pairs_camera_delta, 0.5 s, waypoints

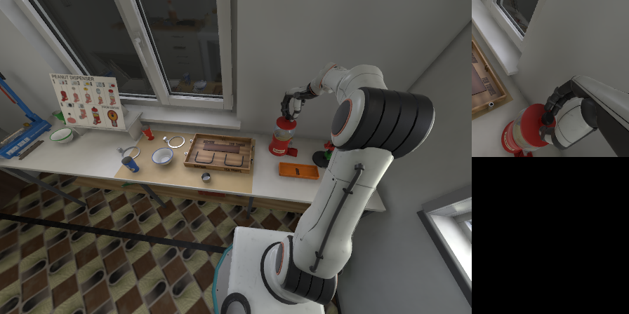R 287 -225 850, 1 62 79, -30 -75 59, 37, tips 21 37 177, 34 96 178, 9 96 178, -14 57 94, -31 56 84. Base. Camera 1589, 0 -62 -79

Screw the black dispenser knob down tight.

position x=-1 y=-2 z=+0 rotation rx=-0.1 ry=-25.8 rz=-31.9 grip=-9 thumb thumb_x=+0 thumb_y=+4 thumb_z=+0 index index_x=+0 index_y=-3 index_z=+0 middle middle_x=+0 middle_y=-5 middle_z=+0 ring ring_x=+0 ring_y=+0 ring_z=-1 little little_x=+0 little_y=+0 little_z=+0 | base forward=+0 left=+0 turn_left=+0.0
